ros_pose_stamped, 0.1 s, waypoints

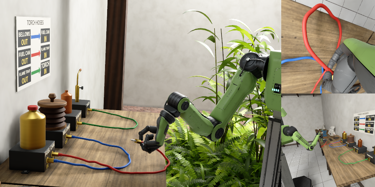R 620 -301 93, 62 -68 -40, 18 61 -77, 1, tips 18 35 106, 19 56 108, 7 45 63, -10 43 55. Base. Camera 1486 631 558, -66 -72 -21, -74 67 6
pose: {position: {x: 0.6203, y: -0.3012, z: 0.0928}, orientation: {x: -0.068, y: 0.833, z: -0.436, w: 0.335}}
gripper: {position: 0.0010}
thumb: {thumb_x: 0.0176, thumb_y: 0.0345, thumb_z: 0.1061}
index: {index_x: 0.0186, index_y: 0.0561, index_z: 0.1075}
middle: {middle_x: 0.0067, middle_y: 0.0450, middle_z: 0.0625}
ring: {ring_x: -0.0099, ring_y: 0.0433, ring_z: 0.0554}
base: {forward: 0.0000, left: 0.0000, turn_left: 0.000}

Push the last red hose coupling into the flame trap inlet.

pose: {position: {x: 0.6202, y: -0.3021, z: 0.0930}, orientation: {x: -0.067, y: 0.832, z: -0.438, w: 0.334}}
gripper: {position: 0.0000}
thumb: {thumb_x: 0.0186, thumb_y: 0.0414, thumb_z: 0.1028}
index: {index_x: 0.0196, index_y: 0.0501, index_z: 0.1044}
middle: {middle_x: 0.0068, middle_y: 0.0443, middle_z: 0.0632}
ring: {ring_x: -0.0098, ring_y: 0.0434, ring_z: 0.0554}
